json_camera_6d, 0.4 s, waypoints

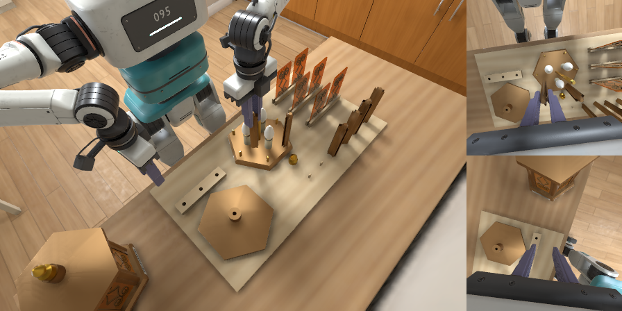R -207 49 656, 8 51 85, -79 -49 37, 44. L 52 -99 700, 9 51 85, 71 -64 31, 20. Base. Camera 781, -8 -51 -85
{"right": {"position": [-0.207, 0.049, 0.656], "rotation": [-0.613, 0.701, -0.363, -0.786, -0.494, 0.372], "gripper": 0.044}, "left": {"position": [0.052, -0.099, 0.700], "rotation": [-0.702, -0.575, 0.421, 0.707, -0.636, 0.309], "gripper": 0.020}, "base": [0.000, 0.000, 0.000]}

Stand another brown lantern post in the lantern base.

{"right": {"position": [-0.207, 0.049, 0.655], "rotation": [-0.613, 0.701, -0.365, -0.785, -0.493, 0.374], "gripper": 0.044}, "left": {"position": [0.011, -0.090, 0.727], "rotation": [-0.702, -0.579, 0.416, 0.708, -0.634, 0.312], "gripper": 0.010}, "base": [0.000, 0.000, 0.000]}
